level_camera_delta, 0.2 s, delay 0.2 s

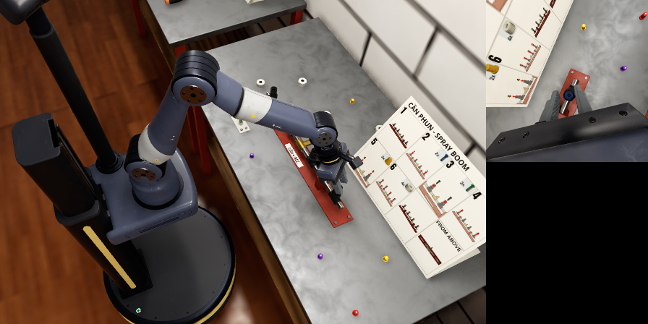R 278 1001 571, 38 91 -19, -45 0 -89, 30. Base. Camera 1130, 0 84 54, 100 0 0

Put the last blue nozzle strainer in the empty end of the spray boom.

R477481521500495500500 B500500500
